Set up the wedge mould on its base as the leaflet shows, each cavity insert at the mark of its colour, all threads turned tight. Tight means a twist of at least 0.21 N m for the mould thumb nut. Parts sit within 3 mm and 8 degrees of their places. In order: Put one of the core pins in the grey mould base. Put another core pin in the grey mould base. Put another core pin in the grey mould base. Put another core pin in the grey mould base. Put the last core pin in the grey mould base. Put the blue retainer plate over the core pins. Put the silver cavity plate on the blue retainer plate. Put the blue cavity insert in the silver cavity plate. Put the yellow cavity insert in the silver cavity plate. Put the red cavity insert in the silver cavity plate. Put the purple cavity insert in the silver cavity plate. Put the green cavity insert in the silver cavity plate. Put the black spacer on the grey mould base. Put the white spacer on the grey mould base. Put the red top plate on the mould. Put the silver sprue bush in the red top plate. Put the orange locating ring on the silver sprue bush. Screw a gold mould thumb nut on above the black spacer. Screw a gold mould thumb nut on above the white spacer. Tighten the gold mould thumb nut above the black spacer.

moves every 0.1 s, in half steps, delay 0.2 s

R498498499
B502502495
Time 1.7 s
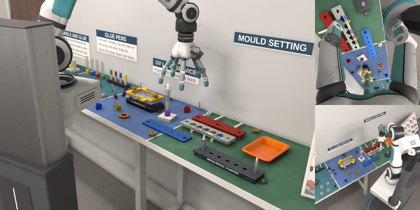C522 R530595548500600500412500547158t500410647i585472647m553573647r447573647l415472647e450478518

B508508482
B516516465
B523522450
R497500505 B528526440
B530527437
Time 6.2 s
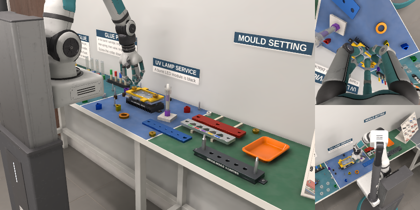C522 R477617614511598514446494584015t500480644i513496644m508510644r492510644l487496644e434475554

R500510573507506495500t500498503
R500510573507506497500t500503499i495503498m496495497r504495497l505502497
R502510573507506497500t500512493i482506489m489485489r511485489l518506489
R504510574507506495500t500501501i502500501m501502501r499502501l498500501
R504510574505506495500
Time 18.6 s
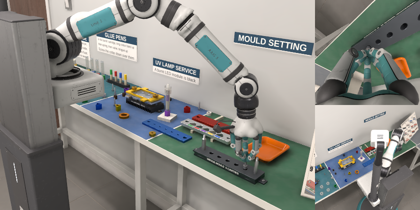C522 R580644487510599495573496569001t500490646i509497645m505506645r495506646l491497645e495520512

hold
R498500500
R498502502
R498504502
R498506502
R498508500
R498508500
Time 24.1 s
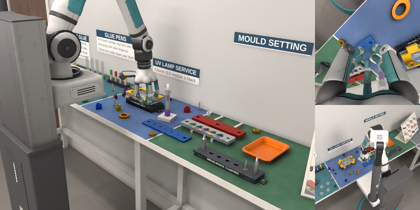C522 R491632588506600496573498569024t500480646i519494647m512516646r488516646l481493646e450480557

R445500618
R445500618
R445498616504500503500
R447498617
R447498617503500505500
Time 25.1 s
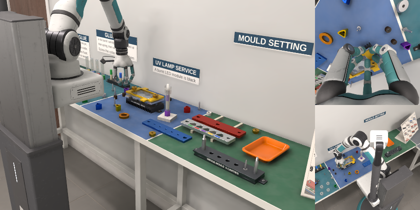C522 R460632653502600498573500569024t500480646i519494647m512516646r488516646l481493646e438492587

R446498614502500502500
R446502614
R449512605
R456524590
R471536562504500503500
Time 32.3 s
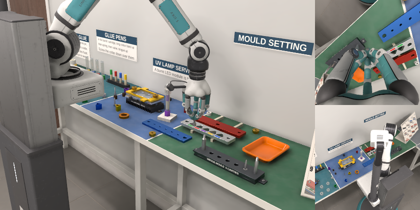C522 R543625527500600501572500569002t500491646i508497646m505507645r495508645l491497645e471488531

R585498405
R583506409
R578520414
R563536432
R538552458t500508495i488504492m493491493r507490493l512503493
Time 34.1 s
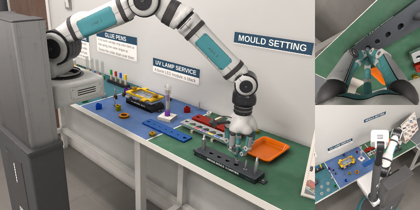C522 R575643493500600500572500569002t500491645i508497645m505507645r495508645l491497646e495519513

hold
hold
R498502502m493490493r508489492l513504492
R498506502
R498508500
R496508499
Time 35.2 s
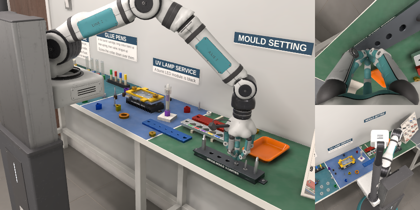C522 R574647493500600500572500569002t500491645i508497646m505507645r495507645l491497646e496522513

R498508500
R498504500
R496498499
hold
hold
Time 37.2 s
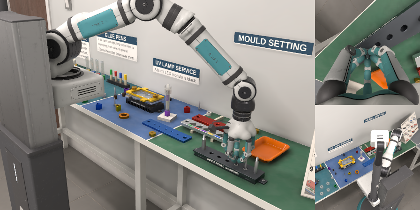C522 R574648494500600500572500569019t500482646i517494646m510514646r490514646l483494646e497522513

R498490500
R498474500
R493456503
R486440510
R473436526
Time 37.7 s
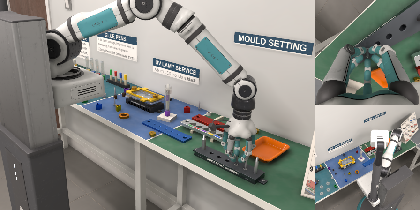C522 R574645494500600500572500569022t500481647i518494647m511516647r489515646l481494647e495519514

R448446552
R425462572
R412480586
R407494592
R407498594
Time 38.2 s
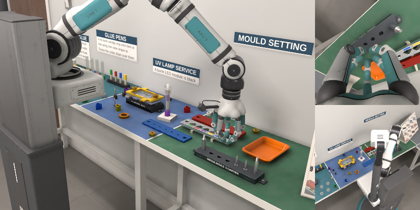C522 R561632507501600500572500569023t500481647i518494647m511516647r489515646l481494647e484501522

R407498594
R405498593
R405498593
R407498594
R407498594
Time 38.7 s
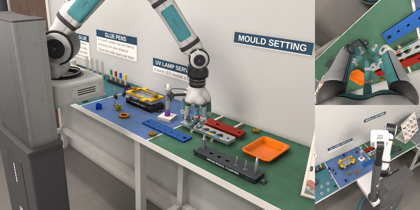C522 R536632533501600499572500569023t500481647i518494647m511516647r489515646l481494647e471488534

R407498592
R407498592
R410498596
R414500599
R420500602
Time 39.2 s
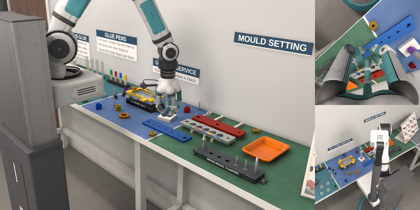C522 R513632556501600499572500569023t500481647i518494647m511516647r489515646l481494647e460482543

R425498607
R430498612
R436498615
R441498618
R445498620
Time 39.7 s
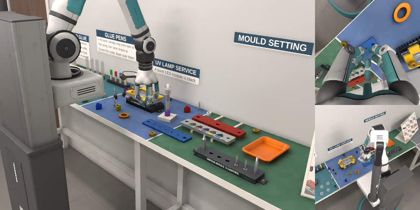C522 R489632588501600499572500569023t500481647i518494647m511516647r489515646l481494647e449481559

R445500620
R447500621
R447498621
R447498621
R445498618
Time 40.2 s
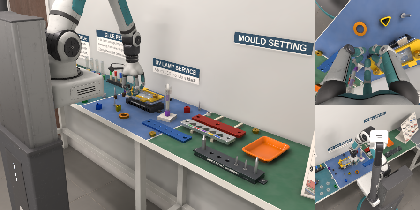C522 R473632621501600499572500569023t500481647i518494647m511516647r489515646l481494647e442485574

R445498618
R447498619
R447498619
R445500618
R448506613
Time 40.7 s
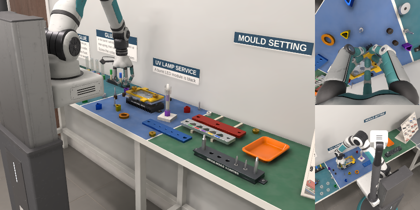C522 R459632651501600499572500569023t500481647i518494647m511516647r489515646l481494647e437493587

R455520598
R465534575
R481544541
R491542515
R498522500
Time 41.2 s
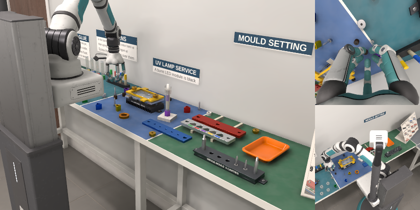C522 R446638681501600499572500569023t500481647i518494647m511516647r489515646l481494647e432510605

hold
hold
hold
hold
hold
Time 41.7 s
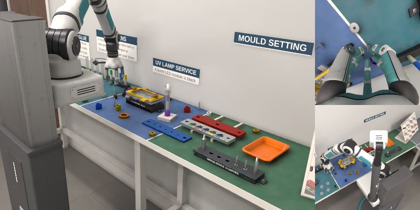C522 R445642682500600500572500569023t500481647i518494647m511516647r489515646l481494647e432512606

R503498496
R503498494
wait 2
R502518500t500501500i499500500m500499500l501500500
R502538500502500502500i498501499m499498499r501499499l502501499
R502536500t500505498i493502497m496494497r504494497l507502497
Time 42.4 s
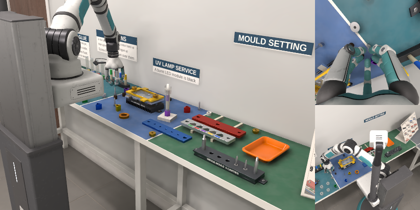C522 R446644682500600500572500569022t500481647i518494647m511516647r489515646l482494647e432513607

R500522500t500501500i499500500m499499500r500499500l501500500
Rt500504498i495502498m497496498r503496498l505502498
R499500496t500499501i502500502m501502502r499502502l498500502
Rl498500501
hold
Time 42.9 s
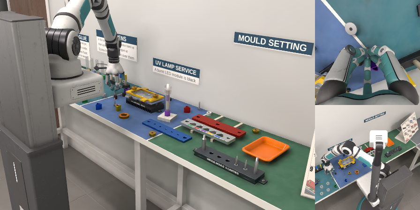C522 R446650682499600500572500569014t500485645i514496645m509512645r491512645l486496645e433517609

Rt500501500i499500500m500499500r500500501l501500500
Rt500505500i495501500m497496500r502496500l504501500
Rr503495500
Rt500505500i495502500m497496500r503495500l504501500
Rt500501499i497501498m498498498r502498498l502501499
Rt500505498i492503496m495493496r505494496l507502497
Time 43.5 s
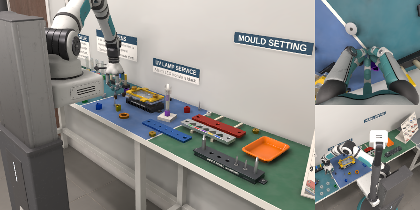C522 R446650682499600500572500569010t500487647i512496647m508511647r492511647l487496647e433517609

Rt500502500i498500500m499498500r501498500l503501500
Rt500502499i496501498m498497498r502496498l503501498
R500494498t500505497i491502495m495494495r505492495l507502495
R500480498t500509495i486504491m492490492r509489491l512504492
R500460498t500506497i491503495m496494496r506493495l508503496
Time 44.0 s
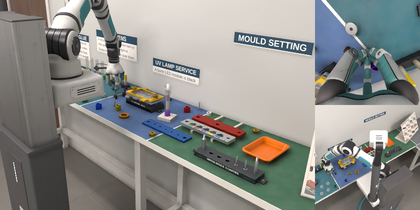C522 R446650682499600500572500569004t500489646i509497646m506508646r494508646l490497646e433517609

R501434496i492503495r506493495l507503496
R501416494m496494496
R507418481t500506496i491503494m495493495r506492494l508502495
R517432460
R531450428
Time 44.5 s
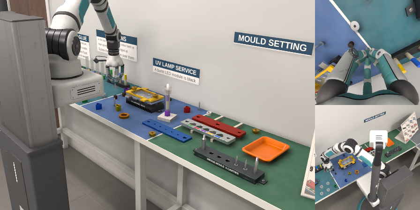C522 R446635681499600501572500569002t500490646i508498646m505507645r495508646l490497645e432506602

R544468400
R551484383
R553494379t500507496i489503493m494492494r507491493l509503494
R553498379t500508495i488504492m493491493r508489492l511504493
R553498379i487504492
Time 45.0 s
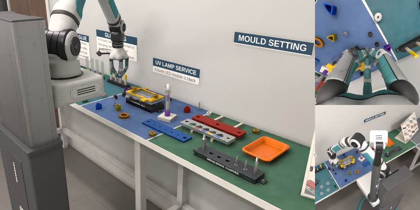C522 R455625661499600501572500569002t500490645i508498645m505507645r495507646l491497645e435493588

R553498379r508489491
R553498379498500498500
R551498379
R551498379
R553500379
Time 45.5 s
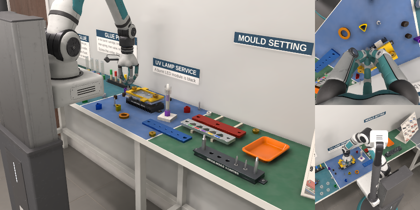C522 R471625625500600501572500569002t500491645i508498645m505507645r495507645l491497645e441482568

R555500380
R557498380
R561498383
R566498386
R572498389
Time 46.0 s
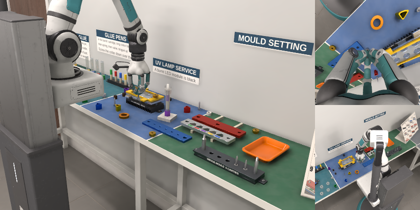C522 R485625595500600501572500569002t500491645i508498645m505507645r495507645l491497645e444478556

R577500394
R583500397
R588498400
R592498404
R593500406
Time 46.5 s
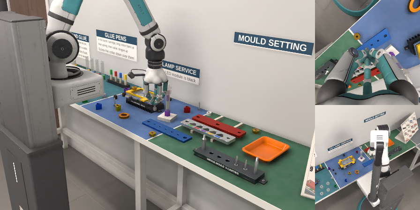C522 R507625562499600501572500569002t500491645i508498645m505507645r495507645l491497645e454479543

R594500405
R596498405
R595498407
R593498406
R593498406
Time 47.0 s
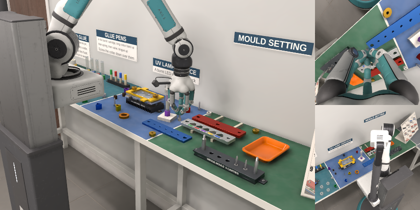C522 R530625539499600501572500569002t500491645i508498645m505507645r495507645l491497645e465484535

R591500406i487504491r509489491l511503493
R589502406
R586512411
R577526420
R554544444
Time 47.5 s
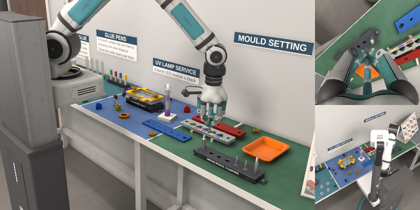C522 R558626511499600501572500569002t500491645i508498645m505507645r495507645l491497645e483500522

R530558469
R510564488
R500558500
R498532502
hold
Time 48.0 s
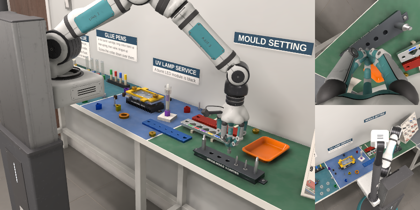C522 R568641500499600501572500569002t500491645i508498645m505507645r495507645l491497645e493514516

hold
R498498502
R498498502
hold
R496498501
R495498503
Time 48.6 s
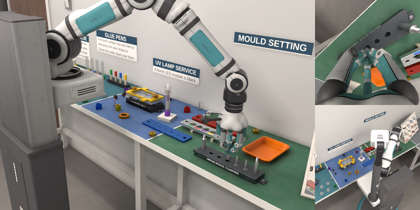C522 R568644500500600500572500569002t500491645i508498645m505507645r495507645l491497645e493514516

hold
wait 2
R496498499
R496504499
R496508497
R498508500
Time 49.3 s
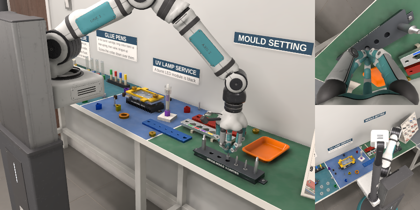C522 R568644500500600500572500569002t500491645i508498645m505507645r495507645l491497645e493514516

R498506500
R496506501
R496508499
R498508500
R498506500
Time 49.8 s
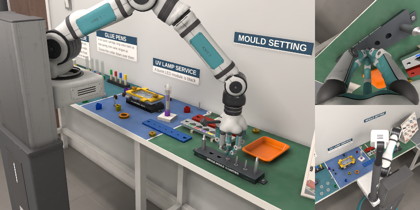C522 R568647500500600501572500569002t500491645i508498645m505507645r495507645l491497645e494516516

R498506502
R498506502
R498498500
hold
Rt500508495m494491494l510502494
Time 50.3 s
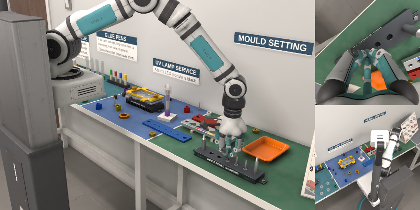C522 R568649500500600500572500569002t500491645i508498645m505507645r495507645l491497645e495517516

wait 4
Rt500504498i494502496m497496497r504495496l505501497
Rt500499500i500500501m500500501r500500501l500500501
Ri501500500m500501500r500501500l499500500
Rm500501500r500501500
Rt500499500i501500499m500501499r500500499l499500499
Rm501501499r499501499l499499499
Rt500494500i506498500m504505500r496505500l494498500
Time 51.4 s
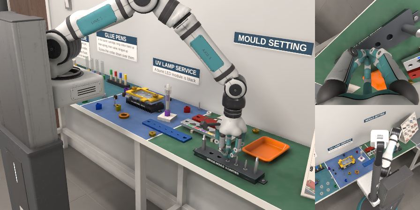C522 R568648500500600501572500569005t500489645i510497646m506508646r494509646l489496646e495517516

Rt500492501i509497501m506507501r493508501l491497501
Rl493498502
Rm503504501r497504501
hold
Rt500499500
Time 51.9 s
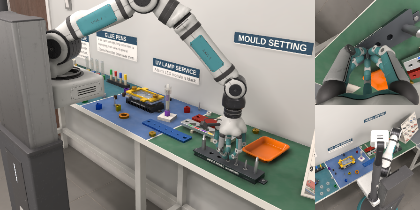C522 R568649500500600500572500569022t500481646i518495646m511515646r488516646l481494646e495517516

R498486500m500501501
R496470499
R491452507
R482438519
R462438542
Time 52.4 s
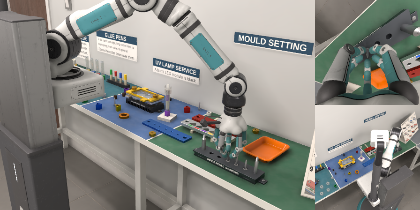C522 R568645500500600500572500569025t500480646i519494646m512516647r488517646l481493647e492513517

R442450567
R426468587
R419484594
R417494595
R416496597500500500500
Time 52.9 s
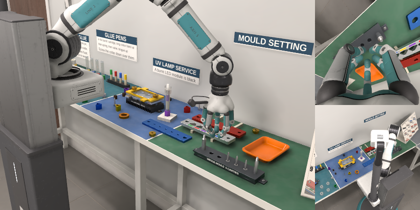C522 R556632514500600500572500569025t500480646i519494646m512517647r488517646l481493647e483499524

R416498597
R416498597
R417498595
R417498595
R417498595
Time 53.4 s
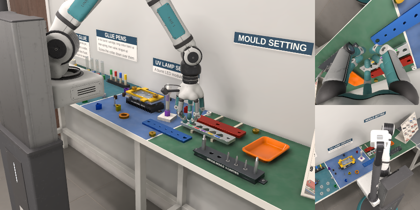C522 R531632544501600499572500569025t500480646i519494646m512517647r488517646l481493647e469487539

R417498595
R417500595
R417500595
R419498596
R418498598
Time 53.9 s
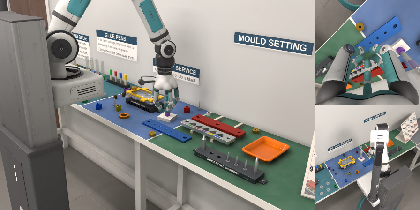C522 R508632570501600499572500569025t500480646i519494646m512517647r488517646l481493647e457482551

R418498598
R419498596
R419498596
R418498598
R418500598
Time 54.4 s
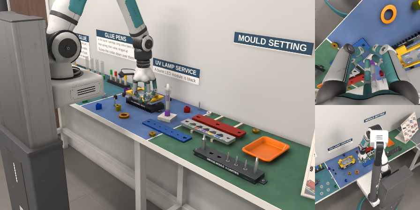C522 R485632597501600499572500569025t500480646i519494646m512517647r488517646l481493647e447481563

R418500598
R420500598
R421502596
R426512589
R433524580
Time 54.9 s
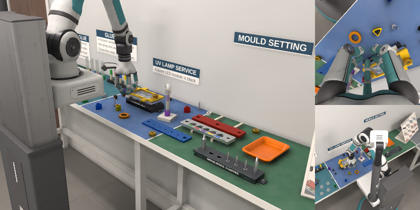C522 R465632621501600499572500569025t500480646i519494646m512517647r488517646l481493647e439484573

R454536557
R477546528
R492536509
R500514502
R500500498
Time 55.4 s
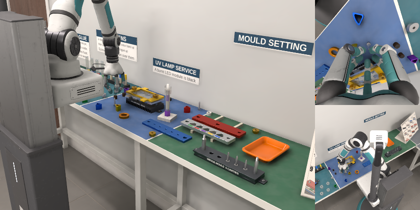C522 R450641639501600499572500569025t500480646i519494646m512517647r488517646l481493647e435493588

hold
hold
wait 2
R503498496
hold
hold
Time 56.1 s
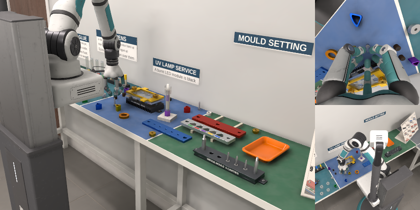C522 R450642640500600500572500569025t500480646i519494646m512517647r488517646l481493647e435493588

R500502498m499499500
R502520498500502500500t500503500i497500500m498497500r502497500l503501500
R504538499t500503499i496501498m497495498r503496498l505502498
R503536496500500502500t500501500i499500500m499498500r501499500l501501500
R501522496t500501499i499501499m499498498r501499499l502501499
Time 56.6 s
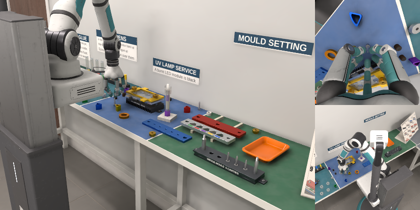C522 R450646640500600500573500568022t500481646i518494646m511515647r489516647l482494647e436496591

R500508498t500505498i494502497m496494496r504495497l506502497
Rt500499500i501500500m500501500r499501500l499500500
Rt500502499i497501498m498497498r502497498l504501498
Rt500505497i493502496m496494496r504494496l508502496
Rt500499501i503499502m502502502r498502502l498499502
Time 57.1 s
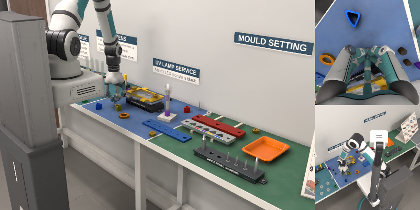C522 R451650640500600499573501569014t500484645i515495644m508511645r491512645l486496645e437498593

Rt500500502i501499503m501501503r499501503l499500503
Rr499501503l499500503
Rt500503501i498501501m498498501r502498501l503501501
Rt500504500i496502500m497497500r503497500l504501500
Rt500505500i496502500r503496500
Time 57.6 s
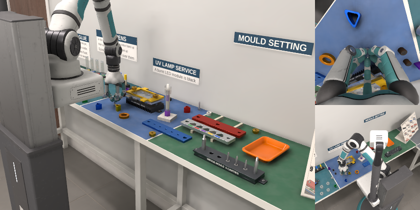C522 R451650640500600499573501569013t500485646i514495646m508511646r491512646l487496647e437498593

Rt500501499i498501499m498498499r502498499l503501498
Rt500504498i495502497m497495497r503495497l506502497
Rt500501499i499500499m499499499r501499499l501500499
Rt500504499i494502498m496495497r504494497l506502497
Rt500508496i489503494m492491493r507490493l511505493
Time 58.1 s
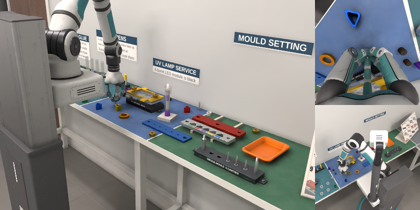C522 R451650640500600499573501569006t500489646i511497646m507508646r493509646l490496646e437498593

Rt500510494i486504491m490488490r509487490l515506490
Rm491488491r508489492l514505491
Rt500505497i492502496m494492495r505493496l509503495
R499496496
R498482498r505493495
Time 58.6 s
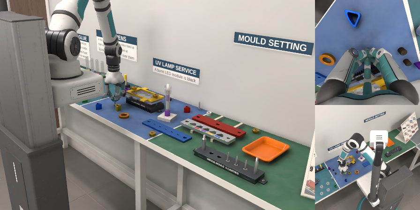C522 R451650640500600499573501569002t500491645i509497645m505507645r495507645l492497646e437498593

R500464498t500506497i492503495
R501440496
R503422494
R513422482t500505497m495493495r504494496l509503495
R528432464t500506496m495492494r505494495l510503494
